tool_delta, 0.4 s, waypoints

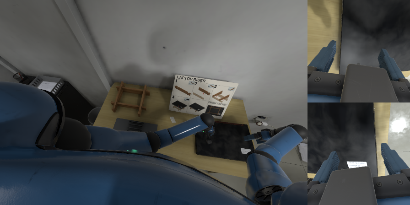R 660 785 174, -25 97 4, 96 26 -13, 94. L 338 786 221, 26 97 -4, 96 -26 -13, 94. Base. Camera 1603, 0 86 51, 100 0 0

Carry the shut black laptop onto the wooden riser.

R501504533 L501495532 B500500500
